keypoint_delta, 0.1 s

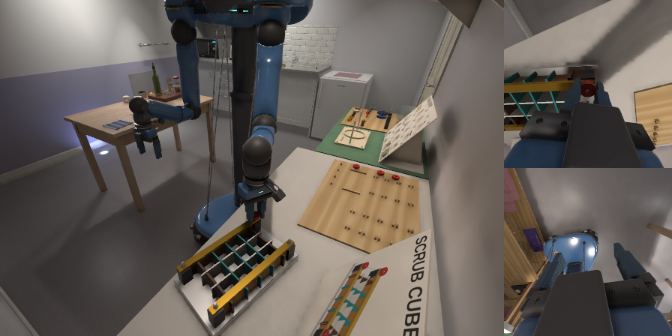R -472 520 962, 0 100 0, -90 0 44, 94. L 16 500 530, 0 100 0, 87 0 49, 28. Base. Camera 1400, 1 53 85, 100 -1 0

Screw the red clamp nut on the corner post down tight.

R500500500 L501500501475501486524501514 B500500500
